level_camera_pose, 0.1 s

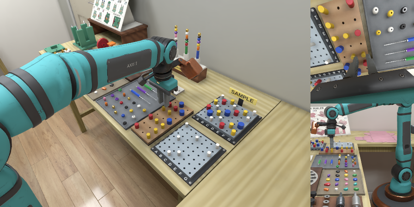R 6 518 619, 1 100 0, -66 1 75, 24. Camera 565, -4 65 76, 100 6 0
R501629405501600500434501575024

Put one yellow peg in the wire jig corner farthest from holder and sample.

R501634406500600500434500575024
